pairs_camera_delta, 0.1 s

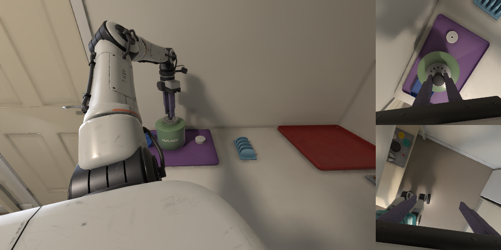R 385 261 -223, 0 86 50, 29 48 -83, 128. L -89 -60 755, 0 86 50, 62 39 -67, 32. Base. Head 73 30. Camera 514, 0 -86 -50

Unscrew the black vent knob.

R: position x=+0 y=+0 z=+0 | L: position x=+0 y=+3 z=+2 rotation rx=+0.0 ry=-0.1 rz=+0.0 grip=+15 | base forward=+0 left=+0 turn_left=+0.0
